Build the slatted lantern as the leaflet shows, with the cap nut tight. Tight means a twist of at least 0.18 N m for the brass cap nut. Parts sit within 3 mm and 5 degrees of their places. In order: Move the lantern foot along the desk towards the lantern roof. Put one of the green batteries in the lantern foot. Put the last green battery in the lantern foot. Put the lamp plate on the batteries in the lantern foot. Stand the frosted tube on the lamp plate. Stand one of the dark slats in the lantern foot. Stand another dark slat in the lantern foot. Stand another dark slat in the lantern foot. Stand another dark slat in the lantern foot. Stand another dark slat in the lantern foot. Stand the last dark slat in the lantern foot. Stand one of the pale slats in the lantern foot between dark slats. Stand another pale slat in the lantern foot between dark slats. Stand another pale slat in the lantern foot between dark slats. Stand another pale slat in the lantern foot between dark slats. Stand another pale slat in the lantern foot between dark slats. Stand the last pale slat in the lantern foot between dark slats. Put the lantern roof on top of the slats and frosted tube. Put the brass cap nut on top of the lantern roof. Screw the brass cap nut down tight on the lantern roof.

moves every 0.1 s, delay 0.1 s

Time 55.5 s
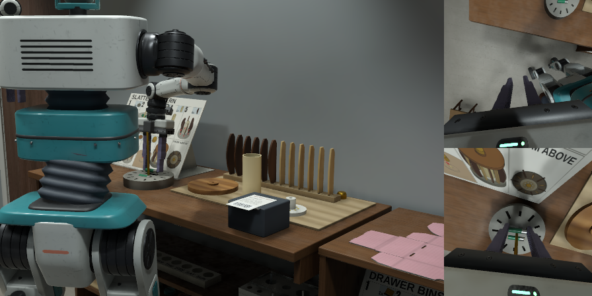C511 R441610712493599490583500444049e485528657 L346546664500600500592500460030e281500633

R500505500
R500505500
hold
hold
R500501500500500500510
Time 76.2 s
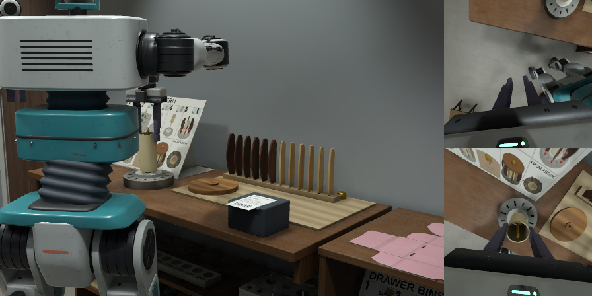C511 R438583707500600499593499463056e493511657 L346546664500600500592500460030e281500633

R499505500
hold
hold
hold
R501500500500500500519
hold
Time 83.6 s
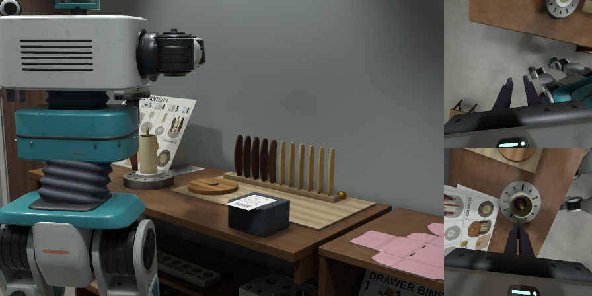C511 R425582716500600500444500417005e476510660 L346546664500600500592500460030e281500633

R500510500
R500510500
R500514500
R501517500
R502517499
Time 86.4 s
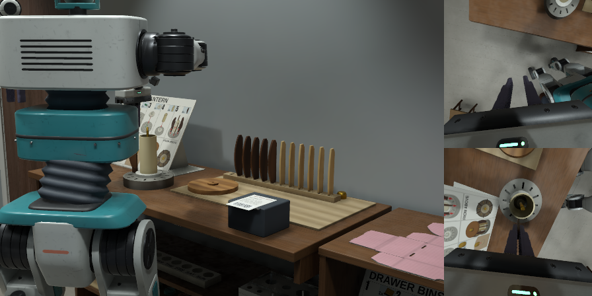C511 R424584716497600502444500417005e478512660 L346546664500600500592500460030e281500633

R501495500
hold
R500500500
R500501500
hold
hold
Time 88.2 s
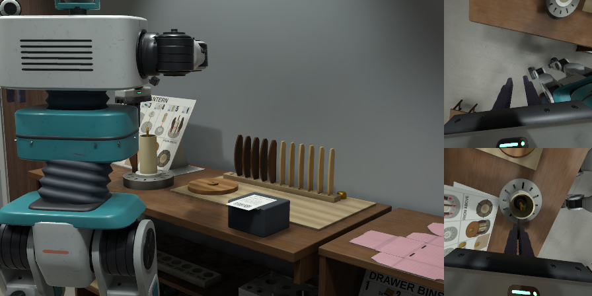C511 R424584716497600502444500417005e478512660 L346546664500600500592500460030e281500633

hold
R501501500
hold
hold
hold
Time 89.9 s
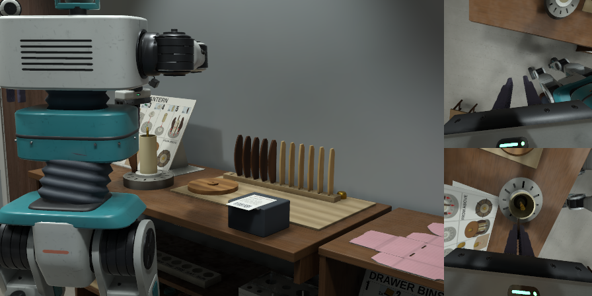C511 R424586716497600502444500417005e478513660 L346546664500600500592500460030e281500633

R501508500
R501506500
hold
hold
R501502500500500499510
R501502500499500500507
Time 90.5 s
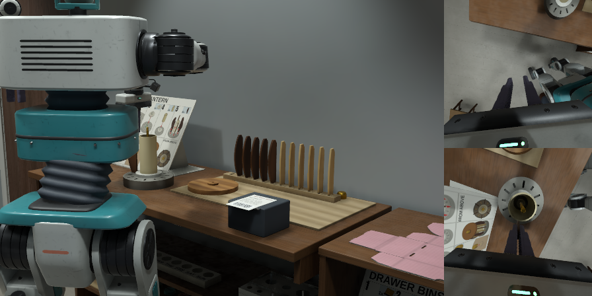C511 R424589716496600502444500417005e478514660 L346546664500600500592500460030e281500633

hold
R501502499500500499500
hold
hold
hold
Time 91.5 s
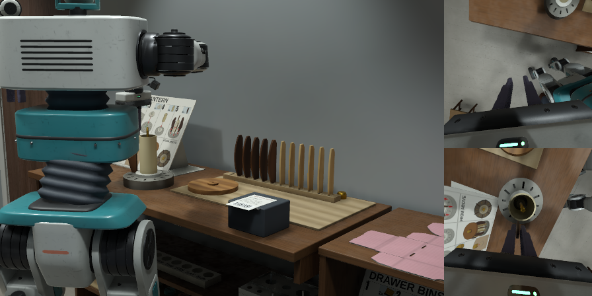C511 R424586716497600502444500417012e478513660 L346546664500600500592500460030e281500633

R501471500
R507472500500499500500
R517473499499496500500
R532477498499489500500e526487495
R546484497500483500500e536489493
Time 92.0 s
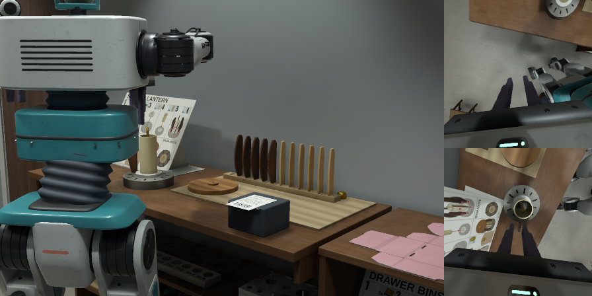C511 R430570715497600502448500414022e482505660 L346546664500600500592500460030e281500633

R556491497500477499500e543496488
R560496497499472499500e541500486
R561501496499469499500e538500485
R561505496499467499500
R561507497500466499500
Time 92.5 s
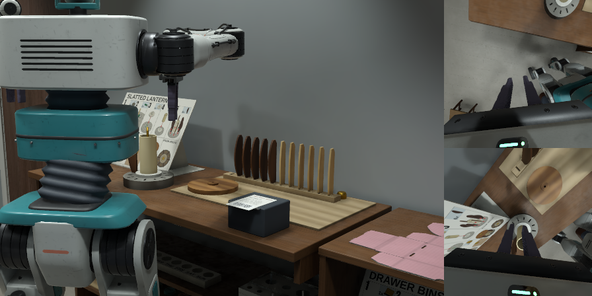C511 R461567713497600501496500400022e504503653 L346546664500600500592500460030e281500633

R561509496500465499500
R561510496500466498500
R561510497500468498500e523501482
R559511497500472499500
R556512497500476499500
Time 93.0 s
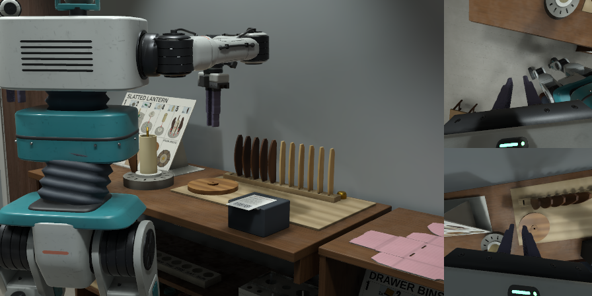C511 R495572711499600500556500417022e521506642 L346546664500600500592500460030e281500633

R547513498500482499500
R536514499500489499500
R521518499500495499500
R508522499
R502525500
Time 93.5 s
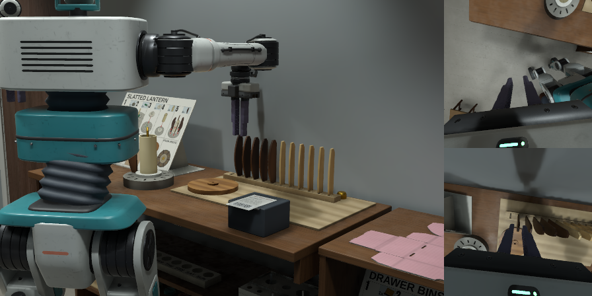C511 R515581710500600500574500432022e527510636 L346546664500600500592500460030e281500633

R500524500
R500515500
R500505500
hold
hold
R500500500500500500478
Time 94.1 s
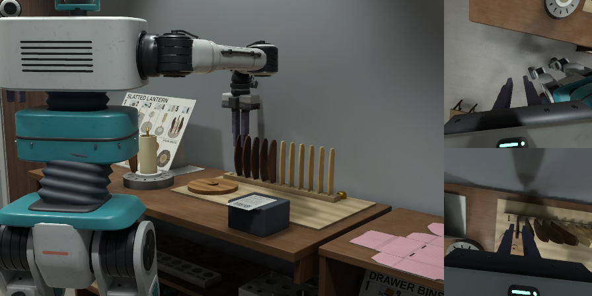C511 R515589710500600500573500432022e527514636 L346546664500600500592500460030e281500633

hold
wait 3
R500500500
hold
hold
R500487500e501492498
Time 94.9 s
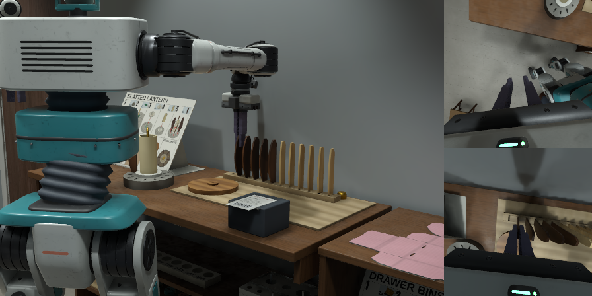C511 R515589710500600500573500432005e527514636 L346546664500600500592500460030e281500633

R497475499e502486498
R486474493e504486497
R473481486500501500500
R458485479500503500500
R447489473499505501500
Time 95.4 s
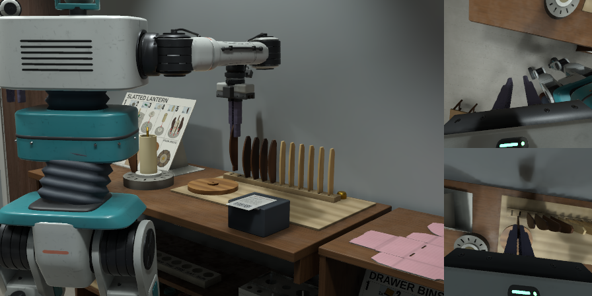C511 R509579707501600501573500432005e529509634 L346546664500600500592500460030e281500633

R442492471499507501500
R440494471499508501500e496496504
R440496471499508501500e491496510
R440497472499508501500e486498515
R441498477499508501500e479498520
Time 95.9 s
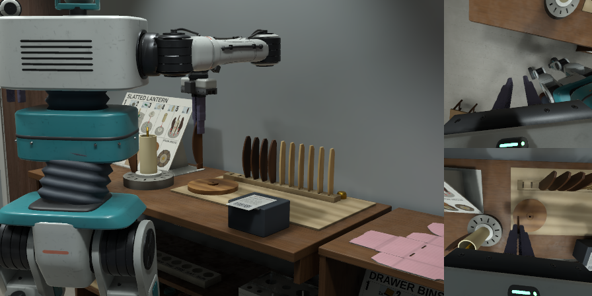C511 R478575692501600501564500423005e527507636 L346546664500600500592500460030e281500633

R443499483500508501500e475497522
R446500491500508501500
R449500498500507501500
R455502507500506501500
R459505516500505500500
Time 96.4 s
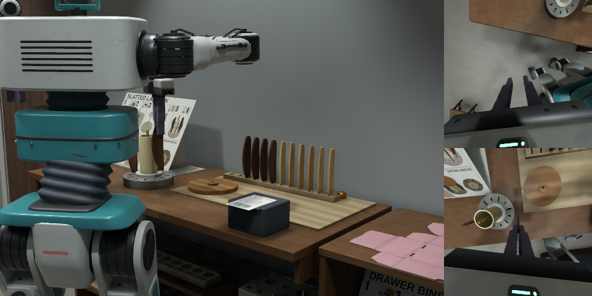C511 R447574684500600500552500414005e513506648 L346546664500600500592500460030e281500633

R460508526500504500500
R460510532501504501500
R468512528501503501500
R479513520e473504507
R490509510
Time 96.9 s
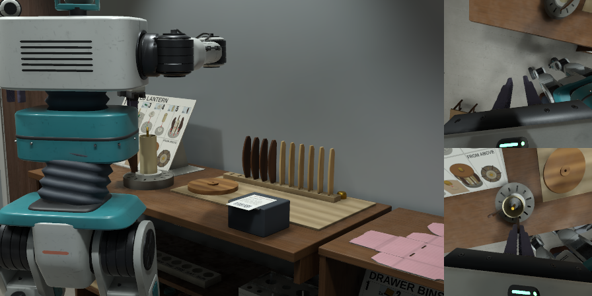C511 R426579697500600499544499410005e489509658 L346546664500600500592500460030e281500633

hold
hold
R501500501500501500500
hold
R500500500500500500500
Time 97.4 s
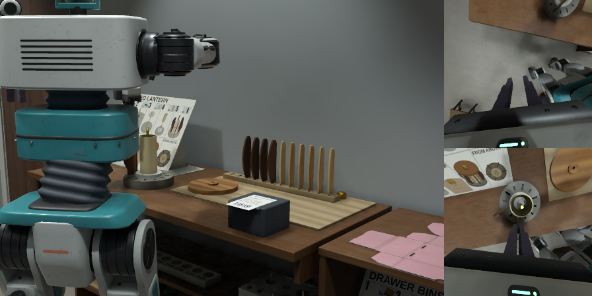C511 R423581700500600500544500410005e486510659 L346546664500600500592500460030e281500633

hold
R500501500
R500503500
R499506500
R499508500
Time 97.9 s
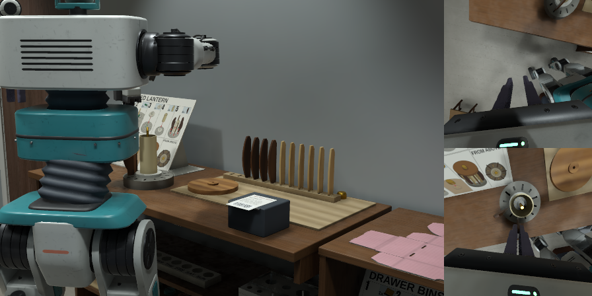C511 R423582700500600500544500410005e486510659 L346546664500600500592500460030e281500633

R500509500
R501510500
R501510500
R500509500
hold
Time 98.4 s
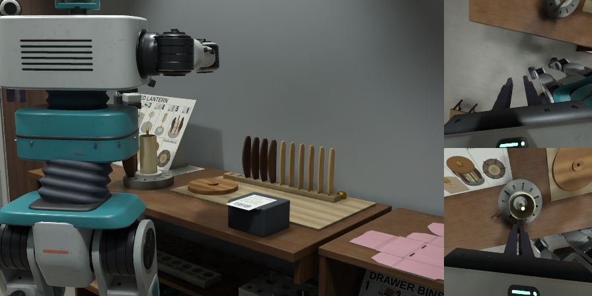C511 R423587700500600500544500410005e486513659 L346546664500600500592500460030e281500633

hold
R500500500
hold
R500500500500500500510
R500500500500500500507
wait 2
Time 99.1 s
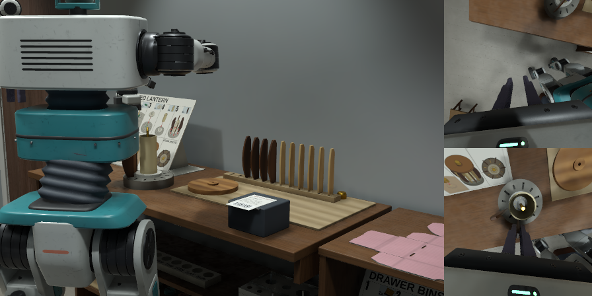C511 R423588700500600500544500410015e486514659 L346546664500600500592500460030e281500633

hold
hold
hold
hold
hold
R500488500500500500510
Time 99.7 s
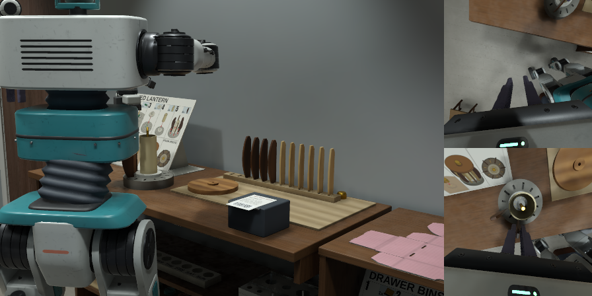C511 R423588700500600500544500410012e486514659 L346546664500600500592500460030e281500633

R500475500
R501469500
R503469500500500500511
R513471501e511482497
R526475501500499500500
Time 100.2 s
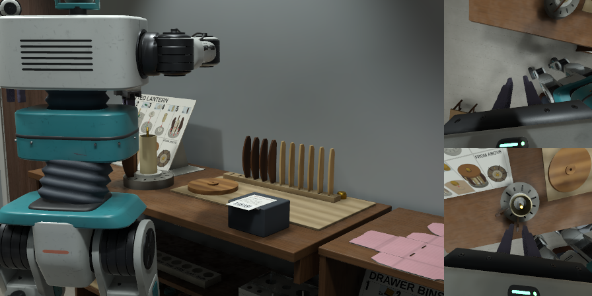C511 R424576700500600500544500410023e487508659 L346546664500600500592500460030e281500633

R542481502500497500500
R555487503499495500500
R562494503499493500500
R563500503499492500500e540500480
R563504502500492499500e537499478
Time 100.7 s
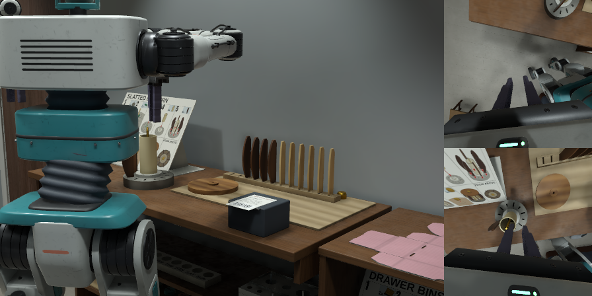C511 R448566701499600500550501414023e505504652 L346546664500600500592500460030e281500633

R563506503500492499500
R562507503500491500500
R563508503499491500500
R563509503500492499500
R562510503500492499500e519502481
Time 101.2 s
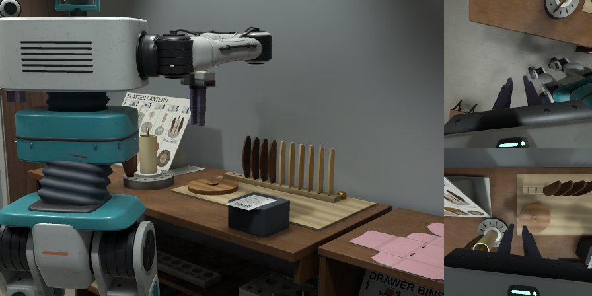C511 R483570702499600500564501423023e524506639 L346546664500600500592500460030e281500633

R561511503500493499500e516501482
R559511503500494499500
R550512502500495499500
R538512503
R523517502
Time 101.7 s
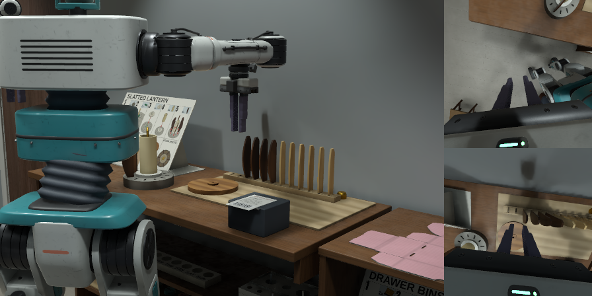C511 R515576704500600500573500432023e532508630 L346546664500600500592500460030e281500633

R510523500
R503526500500499500500
R500525500
R499515501
R500505500
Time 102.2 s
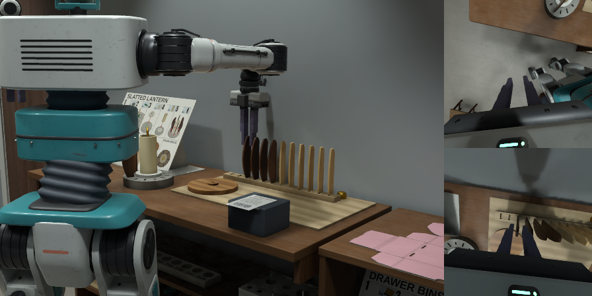C511 R521588704499600500574500433023e532514630 L346546664500600500592500460030e281500633

R500500500
hold
R500500500500501500477
hold
hold
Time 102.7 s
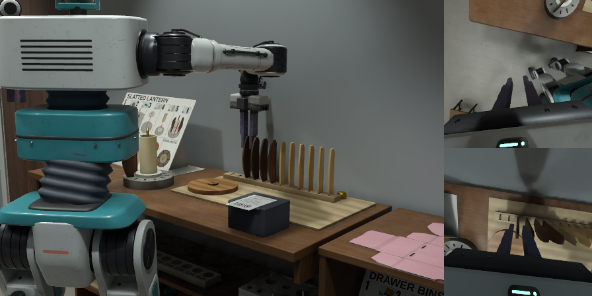C511 R521589704500600500573500432023e532514630 L346546664500600500592500460030e281500633

hold
hold
hold
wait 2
R500488500
R498476501500498500500e501487499
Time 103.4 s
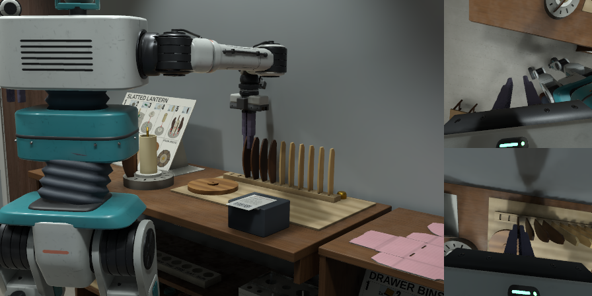C511 R521589704500600500573500432005e532514630 L346546664500600500592500460030e281500633

R488476503500493500500
R477482505500486500500
R467488507500473500500
R461492508500460500500
R461496508500454500500
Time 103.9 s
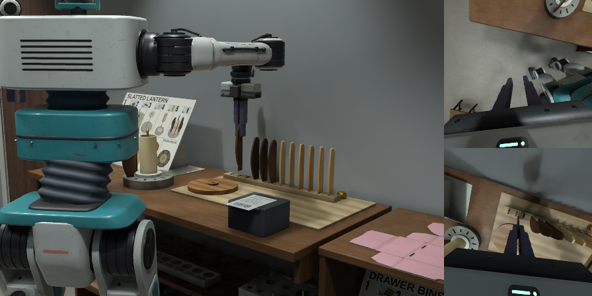C511 R512579706500600500587500451005e530510633 L346546664500600500592500460030e281500633

R465498508500453500500e486497516
R468499508500452500500e485496514
R469499507500452500500e485498514
R470501506500452500500e485500513
R471501506500452500500
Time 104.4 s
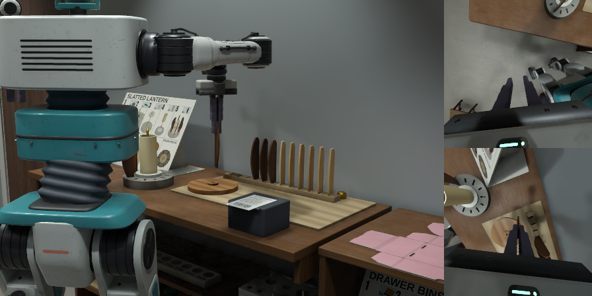C511 R493577710500600500592500539005e522509641 L346546664500600500592500460030e281500633

R472500506500452500500
R472500506501452500500
R472500506501452500500
R472500506500452500500e483498511
R472500507500452500500e481497512
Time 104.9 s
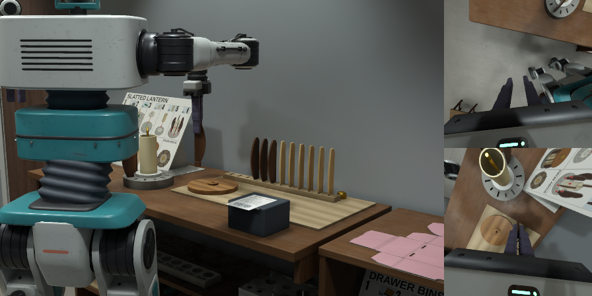C511 R477578714500600500525500597005e513510648 L346546664500600500592500460030e281500633

R472500507500452500500e480499511
R471501506500452500500e479500511
R469501506500452501500e478499511
R467501507501452501500
R465501508501452500500
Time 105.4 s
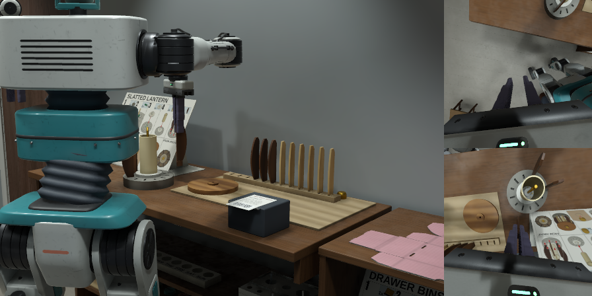C511 R461578717500600500438500578005e501509654 L346546664500600500592500460030e281500633

R463502509501455500500
R462504509500460500500
R468506507500472500500
R477507505501484500500
R488505503501493500500
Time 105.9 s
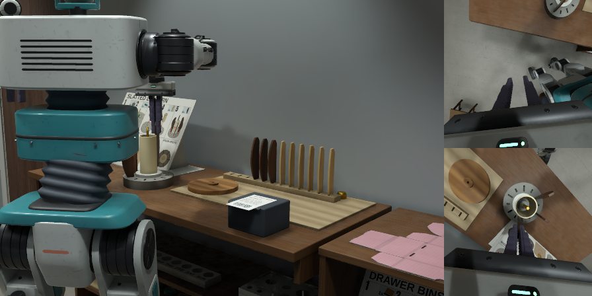C511 R442580722500600499401500514005e483511659 L346546664500600500592500460030e281500633

hold
R500500500
hold
R500500500
R500501500500499500500
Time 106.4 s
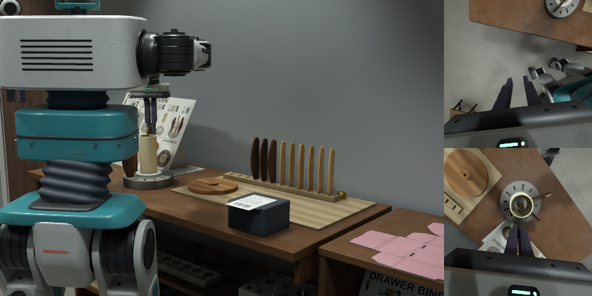C511 R439581722500600500400500508005e480512660 L346546664500600500592500460030e281500633

R500503500
R500506500
R500508500
R500509500
R500510500
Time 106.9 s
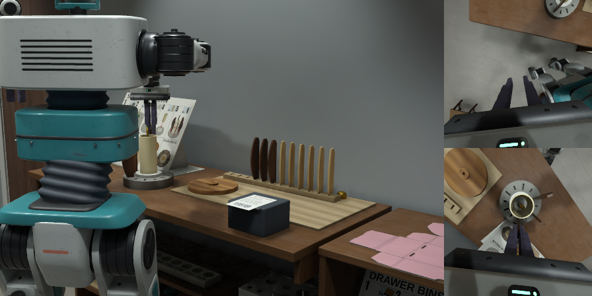C511 R439583723500600500400500507005e480513660 L346546664500600500592500460030e281500633

R501511500
R500509500
R500505500
hold
hold
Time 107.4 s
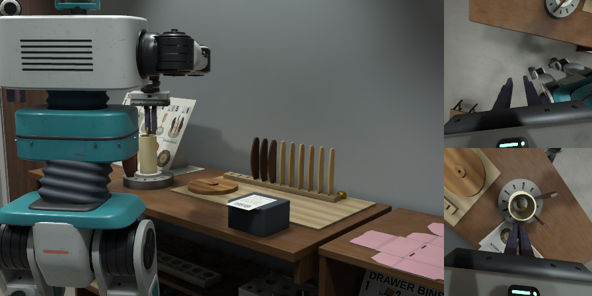C511 R438588723500600500400500507005e480515660 L346546664500600500592500460030e281500633

R501500500500500500510
R501500500500500500507
hold
hold
hold
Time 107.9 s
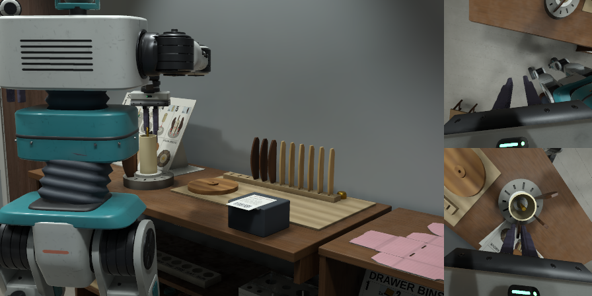C511 R439588723500600500400500507015e480515660 L346546664500600500592500460030e281500633

hold
hold
hold
hold
hold
R499487500500500500510e500490501
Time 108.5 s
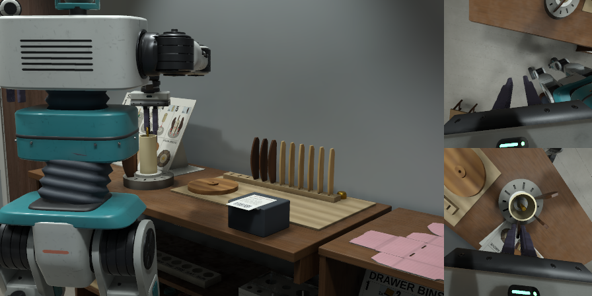C511 R439588723500600500400500507012e480515660 L346546664500600500592500460030e281500633

R500474500
R501469500
R503472499499501500511
R514478496499508500500
R526484493500517500500
